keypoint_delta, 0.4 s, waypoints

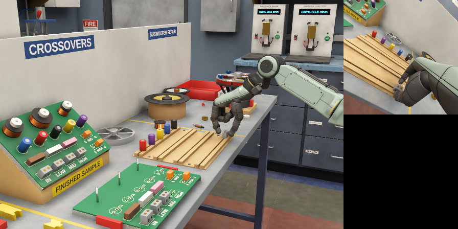R 180 392 1152, -4 100 2, -87 -5 49, 12, tips 19 34 148, 20 78 150, 8 52 90, -13 48 79. Base. Camera 1279, 0 28 96, 100 0 0

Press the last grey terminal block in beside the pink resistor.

R500500500495500503504500497t500504500i500497500m500500500r500500500
